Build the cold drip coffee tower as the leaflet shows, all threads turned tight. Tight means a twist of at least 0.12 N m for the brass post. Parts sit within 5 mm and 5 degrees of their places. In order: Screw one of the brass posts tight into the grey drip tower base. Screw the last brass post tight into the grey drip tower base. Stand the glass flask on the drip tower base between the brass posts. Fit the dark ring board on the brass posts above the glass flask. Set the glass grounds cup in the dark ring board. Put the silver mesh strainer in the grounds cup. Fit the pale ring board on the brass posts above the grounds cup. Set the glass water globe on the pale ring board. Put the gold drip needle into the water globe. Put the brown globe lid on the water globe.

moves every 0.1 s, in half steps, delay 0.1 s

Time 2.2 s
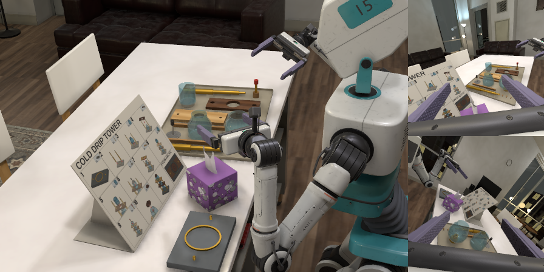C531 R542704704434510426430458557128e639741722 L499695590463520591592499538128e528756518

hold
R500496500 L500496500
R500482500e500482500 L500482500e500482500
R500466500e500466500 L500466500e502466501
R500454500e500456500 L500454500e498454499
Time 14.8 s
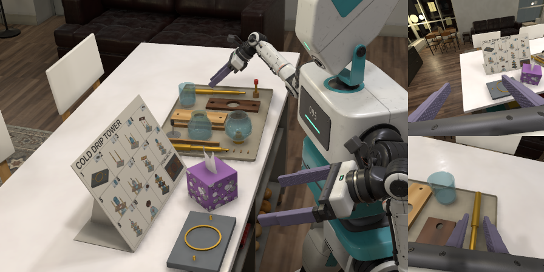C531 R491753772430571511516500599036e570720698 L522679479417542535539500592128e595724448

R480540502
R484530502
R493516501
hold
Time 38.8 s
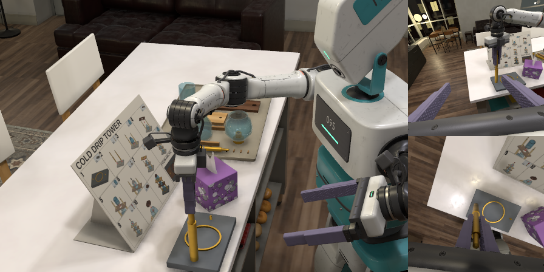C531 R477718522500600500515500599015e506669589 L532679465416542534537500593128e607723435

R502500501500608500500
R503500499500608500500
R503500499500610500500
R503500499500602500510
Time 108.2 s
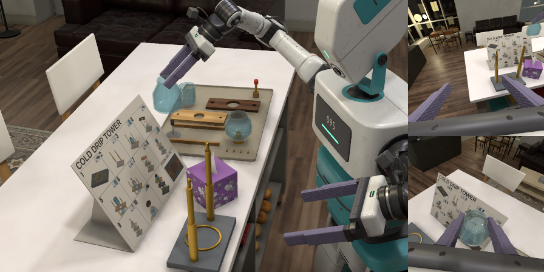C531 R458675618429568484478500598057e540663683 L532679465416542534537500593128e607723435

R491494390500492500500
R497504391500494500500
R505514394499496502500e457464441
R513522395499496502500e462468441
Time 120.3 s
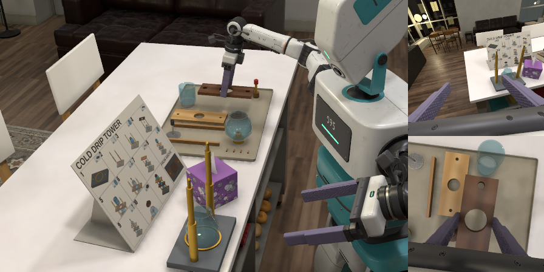C531 R504742734483598505526500597079e579692694 L532679465416542534537500593128e607723435

R442440431498508499500e454482501
R443440429500510500500e455482499
R445442428500512500500e454480496
R447446424500512500500
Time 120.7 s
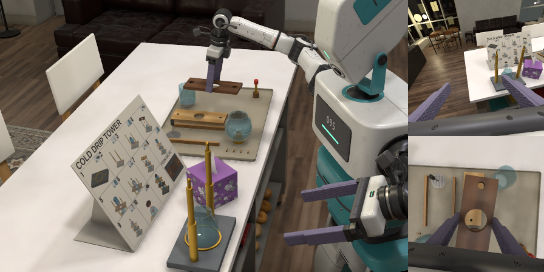C531 R491729719484598506533500594079e570688695 L532679465416542534537500593128e607723435

R448448420499512502500
R451450419497512501500
R454450416498514499500
R455452414500516500500
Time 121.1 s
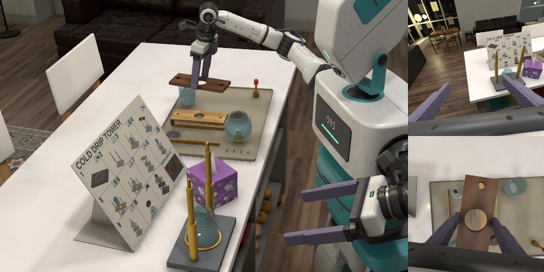C531 R480717701484598507542500591079e559681693 L532679465416542534537500593128e607723435

R459456412500516500500
R462458409500516500500
R465460408499518502500
R468464405499520502500
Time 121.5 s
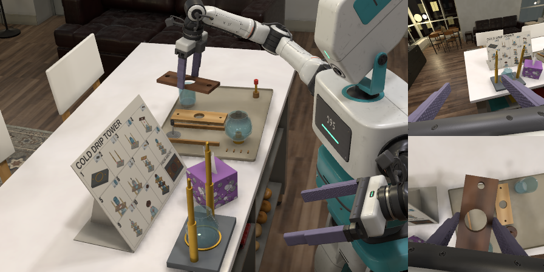C531 R471707682486598510553499585079e547674689 L532679465416542534537500593128e607723435

R471466402498520499500
R474468401498520499500e448458459
R478472400500522500500
R481472399499522502500
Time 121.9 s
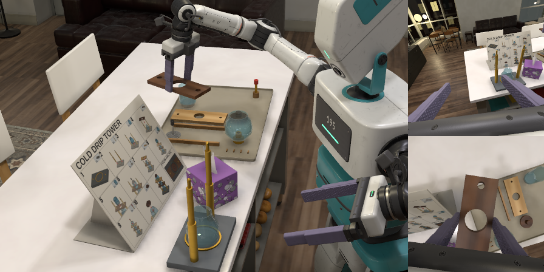C531 R464700660487599511565500576079e534666681 L532679465416542534537500593128e607723435

R484476396500524500500e457456448
R489480396498524499500e463440442
R493480396499526502500e475434440
R498482395499526502500e477436434
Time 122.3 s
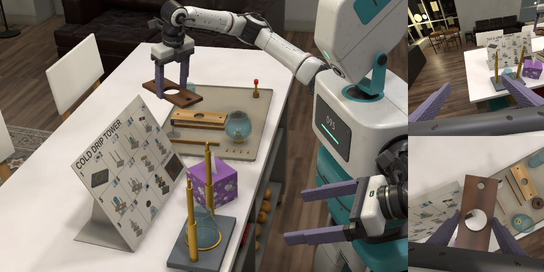C531 R461694637490599514578499563079e525655669 L532679465416542534537500593128e607723435

R502486395500526500500e474452431
R505488394498528499500e471466428
R507490393498530499500e477466424
R512490392499530502500e485462420
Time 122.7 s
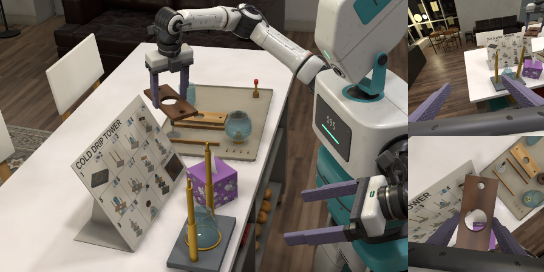C531 R461691614493598516589499545079e519644653 L532679465416542534537500593128e607723435

R517490395499528502500e487470421
R521494396500528500500e485480420
R524496395498530499500
R528496395498532499500
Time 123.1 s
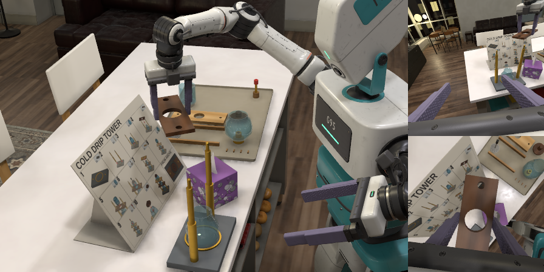C531 R465689590496598517597500524079e515637635 L532679465416542534537500593128e607723435

R534494397500530500500e503484415
R537494399500530500500e512480412
R539494399499532502500e514488415
R540496402499532502500e518492414
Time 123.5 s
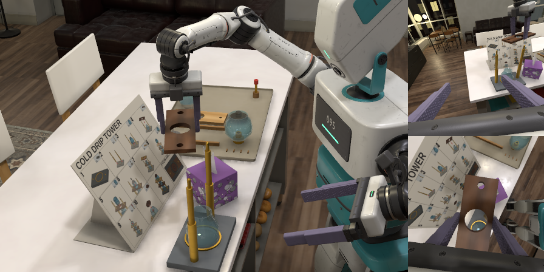C531 R472688567501598518600499500079e515634615 L532679465416542534537500593128e607723435

R539498410498528499500e523494419
R536502422498524499500
R525514445500516500500
R515526469500510500500
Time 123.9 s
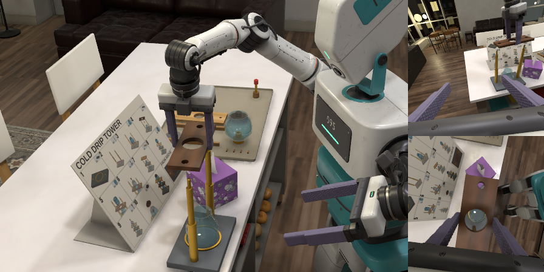C531 R481688547504598517597500478079e520633597 L532679465416542534537500593128e607723435

R505520489
R501506498
hold
hold
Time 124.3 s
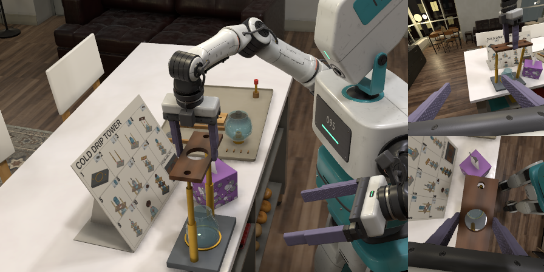C531 R483692543505598517596500473079e519635595 L532679465416542534537500593128e607723435

R502508501
R504518502
R502526501
R500530500
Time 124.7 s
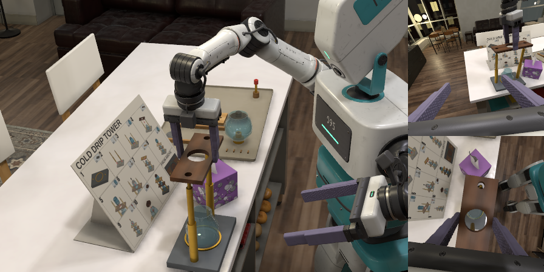C531 R483694543505598517596500473079e519635595 L532679465416542534537500593128e607723435

R500526500
R500520500
R500516500
R500518500
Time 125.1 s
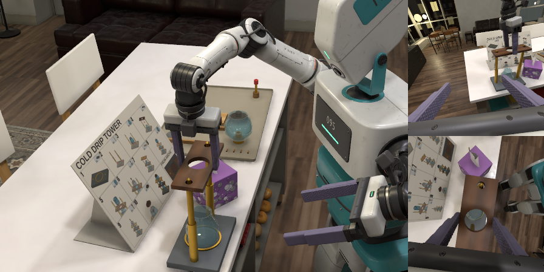C531 R483699543505598517596500473079e518636597 L532679465416542534537500593128e607723435

R500528500
R500540500
R500552500
R500558500
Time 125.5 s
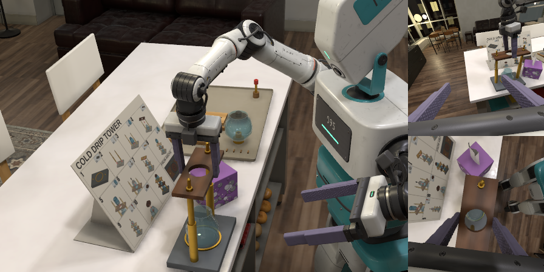C531 R483706543505598517596500473079e516638597 L532679465416542534537500593128e607723435

R500562500497500501500
R500562500
R500554500500500500500
R500542500
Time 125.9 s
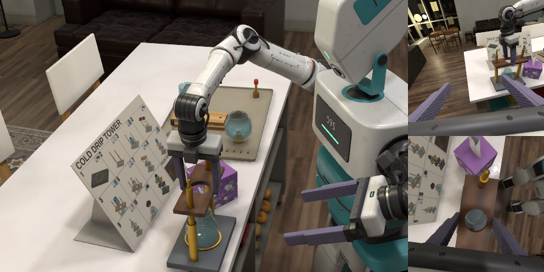C531 R483720543504599516596500473079e513641599 L532679465416542534537500593128e607723435

R501532498e500504496
R500522500
R500510500
hold
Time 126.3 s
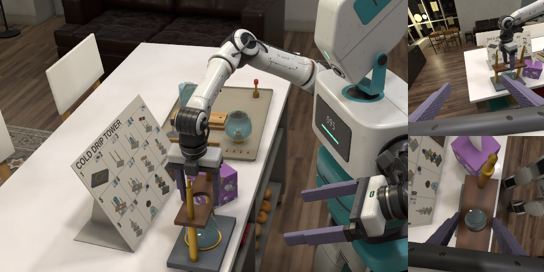C531 R483727543505599516596500473079e512644598 L532679465416542534537500593128e607723435

hold
R500500500500500500517
hold
hold
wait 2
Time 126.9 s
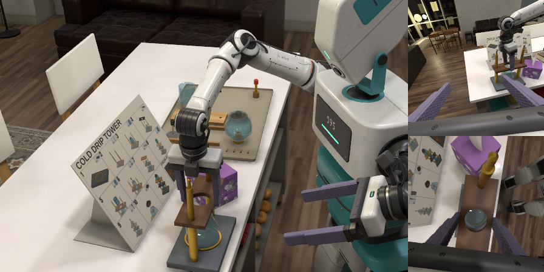C531 R483728543505599517596500473089e512644598 L532679465416542534537500593128e607723435

hold
R500488500
R500464500
R491442505499498502500
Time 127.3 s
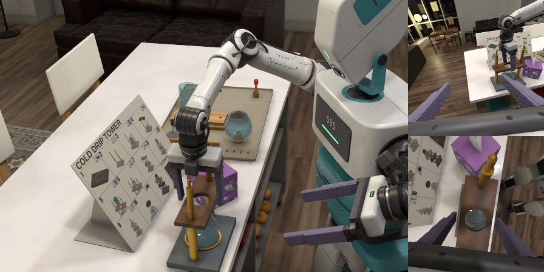C531 R483726543505598517596500473096e512643598 L532679465416542534537500593128e607723435

R476428516497496503500
R454430533496494505490
R434440551497492507500
R423450561497490507500
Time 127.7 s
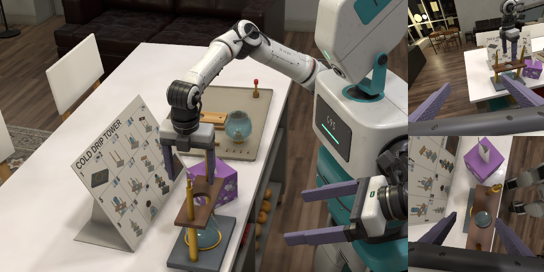C531 R476711548501599514597502477096e514639602 L532679465416542534537500593128e607723435

R422454568496490509500
R430458575498490510500
R437460580499490513500
R443464585501490513500
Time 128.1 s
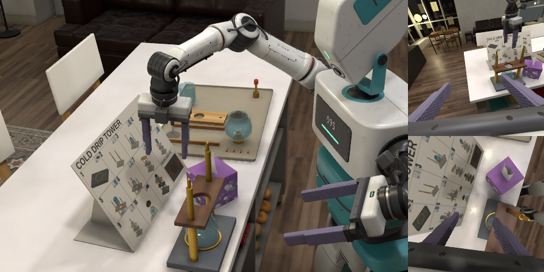C531 R460701564493599512598508484086e513637611 L532679465416542534537500593128e607723435

R447466591502488512500
R454470596504488510500
R461472601506490511500
R470476604506490511500
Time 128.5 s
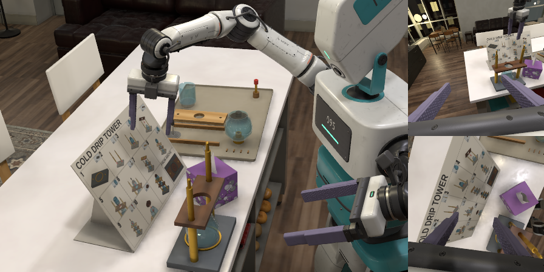C531 R448694584484598512598517493086e515635624 L532679465416542534537500593128e607723435

R475480607506490511500e517502579
R481484609508490512500
R487488609511490511500e523512576
R494492610513490510500e523520576
